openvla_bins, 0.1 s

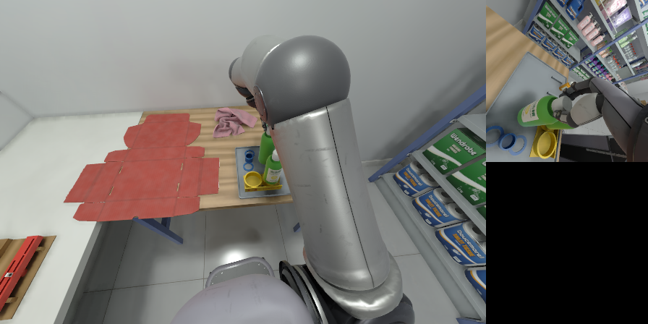R 95 -109 544, 0 59 81, 95 24 -18, 21, tips 12 22 104, 21 55 105, 5 55 105, -8 34 49. Base. Camera 573, 0 -59 -81

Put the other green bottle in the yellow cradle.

127 129 126 128 119 116 18 128 128 128 128 128 128 128 128 128 128 128 128 128 128 128
